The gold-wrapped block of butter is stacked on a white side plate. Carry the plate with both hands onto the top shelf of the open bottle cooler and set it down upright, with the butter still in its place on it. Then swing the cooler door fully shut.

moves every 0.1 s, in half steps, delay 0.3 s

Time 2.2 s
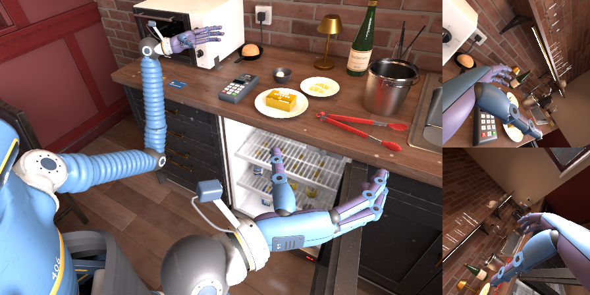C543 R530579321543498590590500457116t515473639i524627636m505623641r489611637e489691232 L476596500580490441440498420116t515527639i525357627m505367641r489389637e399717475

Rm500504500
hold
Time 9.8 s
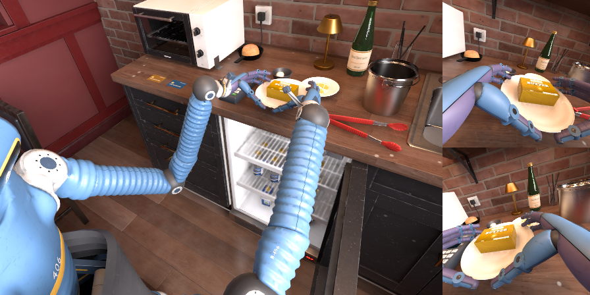C543 R546639455457550575581485557116t513471638i526643627m506633640r485616636e499645292 L527639468586550486475515404116t514529638i525357627m506367640r486385637e422727447

R451502447500518500500e513460421 L474502456500522498500
R450502444500518500500 L472504456500522500500
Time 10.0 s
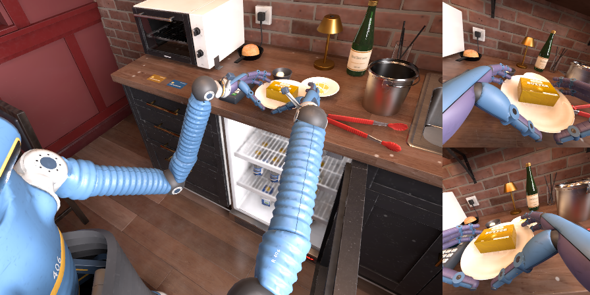C543 R545639453458550576582485555116t513470637i526643627m506633641r485616637e500644289 L527639467585550484474515405116t514529638i525357627m506367640r486385637e422727446

R448504444500518500500 L472504454500524500500
R446508441500520500500 L471506452500524500500
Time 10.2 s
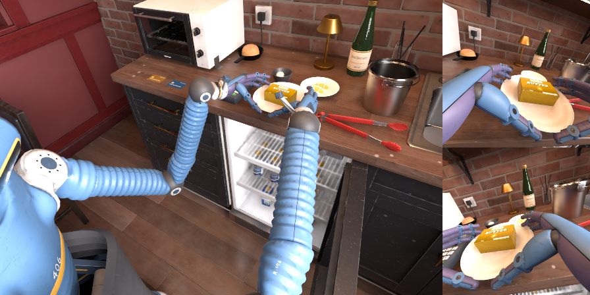C543 R541640447464550579586484549116t513470637i526643627m506633641r485615637e503638275 L524640462584550478466516407116t514529638i525357627m506368640r486385637e419730446

R440508436500522500500 L468508445500528500500
R435508428500526500500 L466508438502530500500
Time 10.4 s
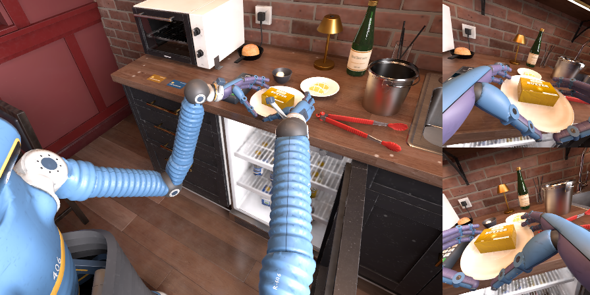C543 R536641442470550582589484542116t513470637i526643627m506633641r485615637e503638268 L520641457582550472459516410116t514529638i525357627m506368640r486386637e417731446

R430508423500528498500e495556443 L463508433502532499500
R427508420500530498500e494546449 L461508431500534498500
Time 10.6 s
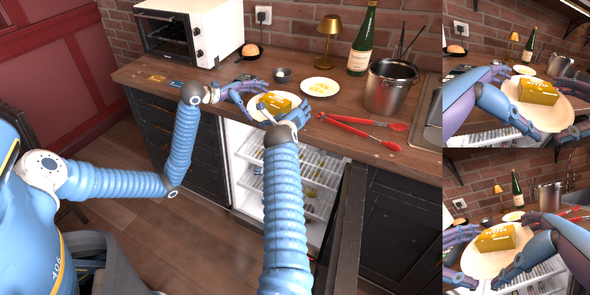C543 R532642435478550584593485534116t513470637i526643627m506633641r485615637e503644261 L517642452579550465452515414116t514529638i525357627m506368640r486385637e415733445

R427508420500530500500e494540457 L462510429500536500500
R429512421500530500500e493536463 L462512427500536500500
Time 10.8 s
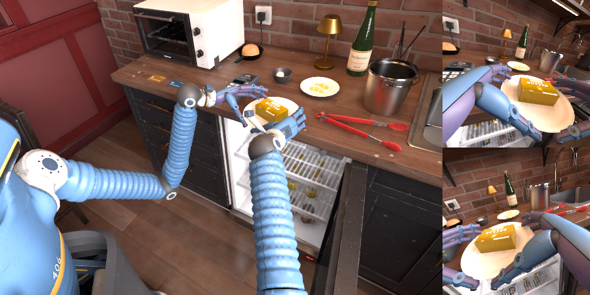C543 R526644427487550586596485524116t513470637i526643627m506633640r485615637e503650254 L513644445575550457443516419116t514529638i525357627m506368640r486385637e413735444

R432514425500530500500e494530474 L466516430500536500500
R434520432500530498500e494528484 L469520435500534500500
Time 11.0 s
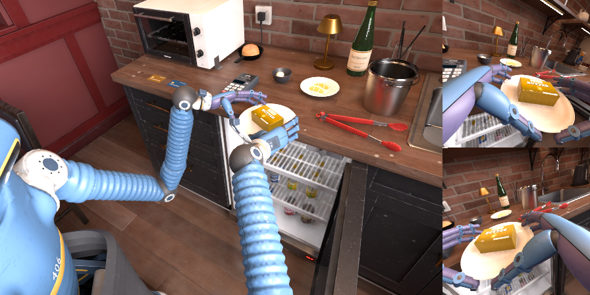C543 R519645418497550587598484512116t513471637i526643627m506633640r485615637e502654249 L509645438569550448434516427116t514529638i525357627m506368640r486386637e411737443

R445540447498528500500e494536499 L478540447500532500500
R458556463498524500500e494544509 L487558460500530498500
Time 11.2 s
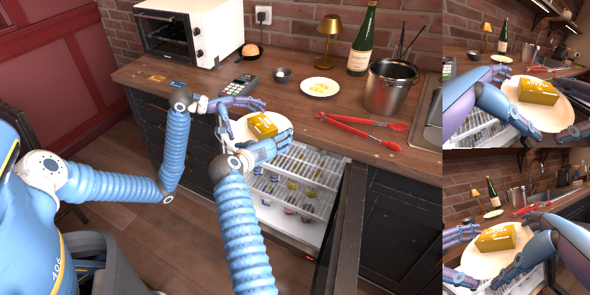C543 R513647410507550586599485500116t513470637i526643627m506633640r485615637e501656245 L505647431562550440425516435116t514529638i525357627m506368640r486386637e409739442

R470578480500522500500e491558518 L496580474500528498500
R477592492500522500500e489566526 L503592486500526500500
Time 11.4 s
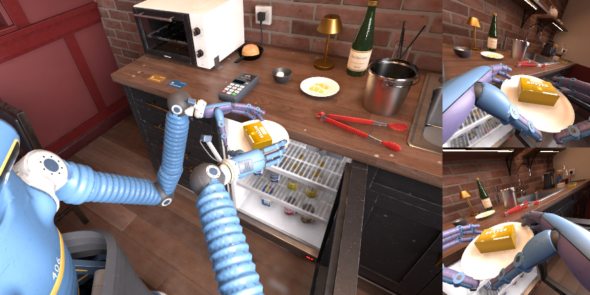C543 R508649404515549586598485492116t513471637i526643627m506633640r485615637e501658245 L502649426557550435420515442116t514529638i525357627m506368640r486386637e408741441

R484594500500520498500e487566530 L506594493500524500500
R491594504500516498500e486564525 L509596496500520500500
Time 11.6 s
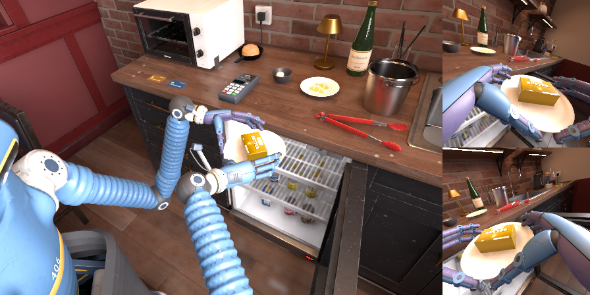C543 R503658399525550583597485480116t513471638i526643627m506634640r485615637e500665246 L500658421548550428413516453116t514529638i525357627m506368640r486386637e400747437

R505590512e485556513 L516590502
R522582520498498500500e485546502 L520582511500500498500
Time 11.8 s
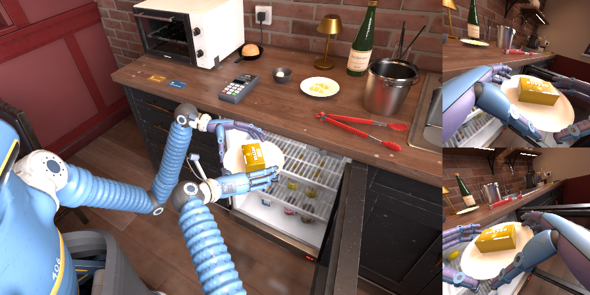C543 R502666398530550581595485474116t513471638i526643627m506634640r485615637e499669247 L501666420543550425410516459116t514529638i525357627m506368640r486386637e396749435

R541572533498488500500e490528491 L527572523500490498500
R556566541500478500500e494518484 L534568531500480500500
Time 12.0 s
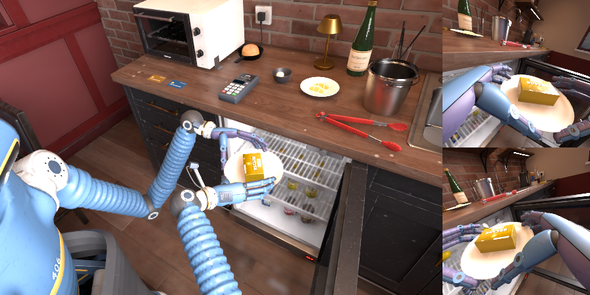C543 R502679398536550579593485467116t513471638i526643627m506634640r485615637e497678250 L502679421537550422407515466116t514529638i525357627m506368640r486385637e388755431

R565562547502472499500e496510484 L536562536500474498500
R567560547500470498500e496508493 L538562536500472498500
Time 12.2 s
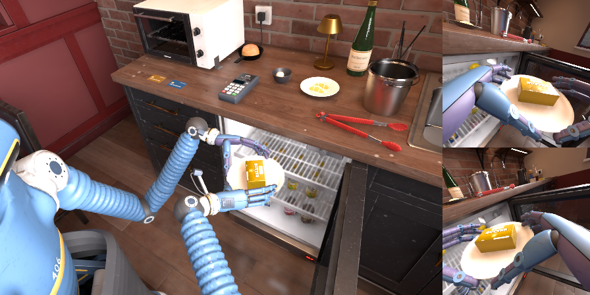C543 R505688401535550579594484468116t513471638i526643627m506634640r485615637e496681250 L505688423539550423408516464116t514529638i525357627m506368640r486385637e384757428

R566558549500470498500e497506503 L540560537500472498500e473512483
R568558550500470500500e499504514 L541562535500472500500e468508503
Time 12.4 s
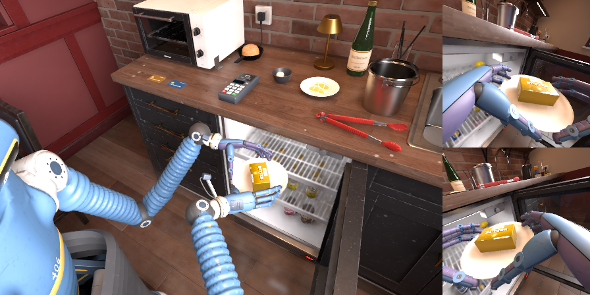C543 R511695406528550582596485477116t513471638i526643627m506634640r485615637e496682248 L509695428545550426411515456116t514529638i525357627m506368640r486385637e382759424

R568560552500470500500e502504525 L541560535502474499500
R570554552500472498500e502500535 L545556536502474499500e494506484
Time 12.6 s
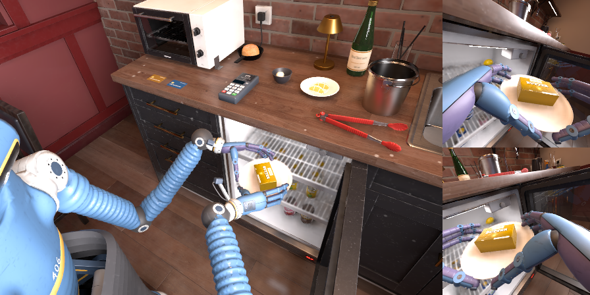C543 R518702411519550584598484487116t513471638i526643627m506634640r485615637e496682248 L514702432553550431417515447116t514529638i525357627m506368640r486385637e379760421

R570546552502476499500e505498548 L549548535500476498500e499498504
R570534552500480498500e504492559 L554536538500480498500e517494504
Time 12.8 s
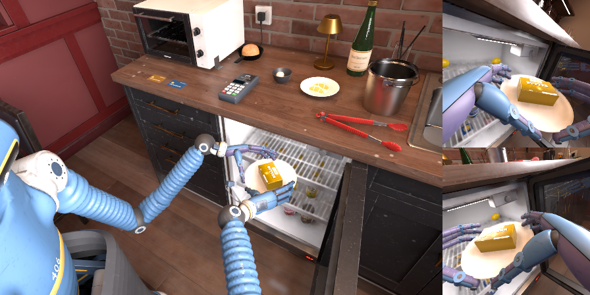C543 R525709417510550586599485498116t513471638i526643627m506634640r485615637e496682250 L518709437559550437422515439116t514529638i525357627m506368640r486385637e377761421

R570522552500486498500e506488567 L560522540500486498500
R573508553500490498500 L568510542500492498500m500499500
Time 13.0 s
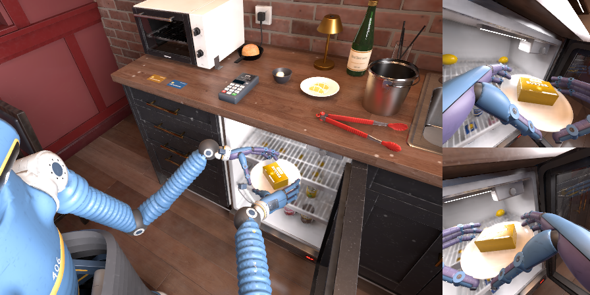C543 R533716422501550587599485507116t513471638i526643627m506634640r485615637e496682254 L524715442565550443429515431116t514529638i525357627m506368640r486385637e376761421

R571502553500492500500 L570504542502494499500
R571498553 L571498544502496499500
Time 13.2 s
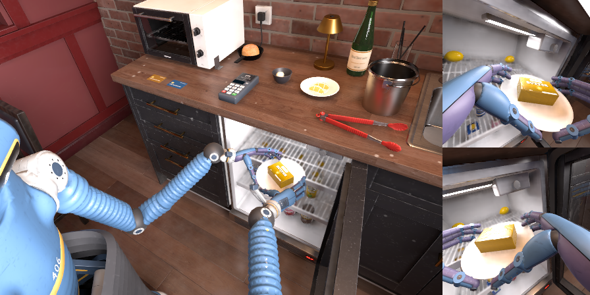C543 R540720427496550586598485514116t513471638i526643627m506634640r485615637e497680260 L530720447569550448434515427116t514529638i525357627m506368640r486385637e380761420

R571496553500496498500e495474594 L571496544502496499500
R571498553500496498500e493470603 L571498544500496500500
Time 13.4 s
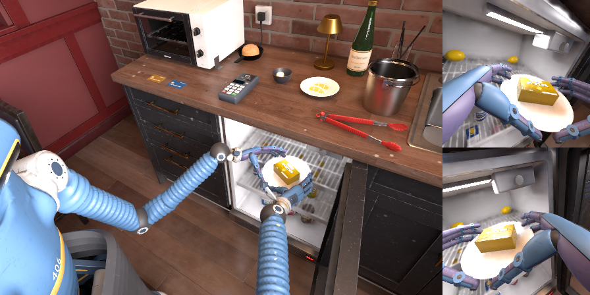C543 R548721433492550586597485517116t513471638i526643627m506634640r485615637e498677268 L537721452570550450436515425116t514529638i525357627m506367640r486385637e386759422

R571496553500496498500 L572498542500496498500
R566502551500496498500 L568500542502496499500
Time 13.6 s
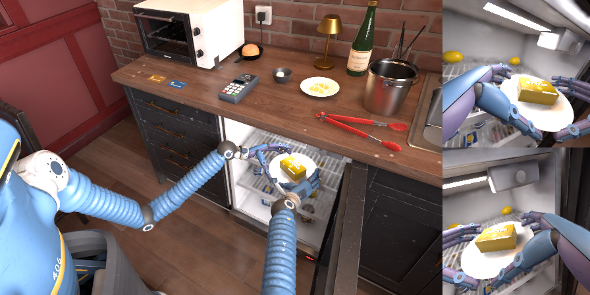C543 R556722438491550586597485519116t513471638i526643627m506634640r485615637e498675277 L545722457571550451437515424116t514529638i525357627m506367640r486386637e392756424

R556502547 L558502539502496499500
R543504542499498498500 L548504532
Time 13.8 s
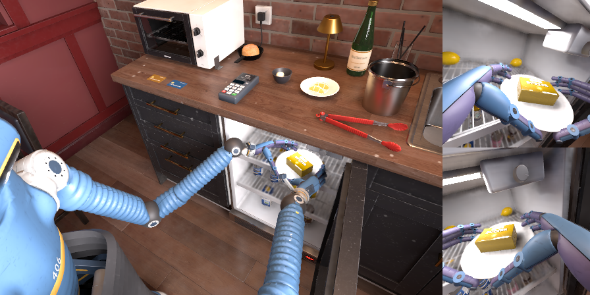C543 R562722442490550586597485520116t513471638i526643627m506634640r485615637e498672281 L551722461572550452438515423116t514529638i525357627m506367640r486386637e396754425

R527508531 L531510524
R515508522 L519512515
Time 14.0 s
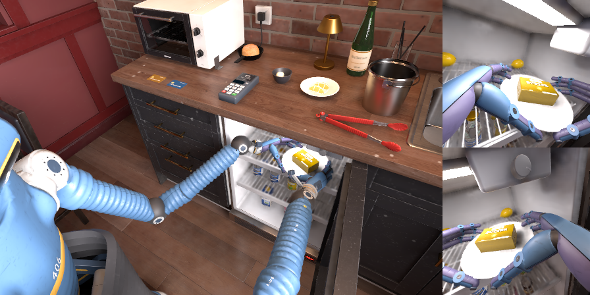C543 R570724447488550586596485522116t513471638i526643627m506634640r485615637e496670292 L558723466573550453439515422116t514529638i525357627m506367640r486386637e402750427

R504512509500500498500 L509512506
R501508502 L501506502
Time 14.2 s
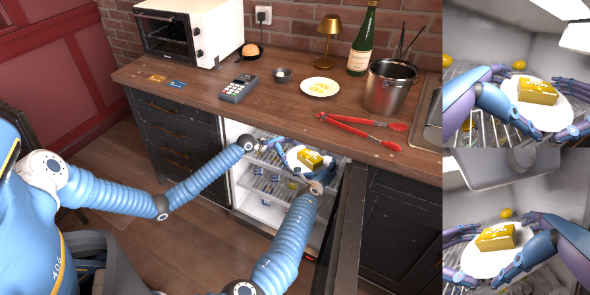C543 R576725452487550586596485523116t513471638i526643627m506634640r485615637e492667306 L564725471573550454440515422116t514529638i525357627m506367640r486386637e407747430

R498504500 L498500501
Lm499500500
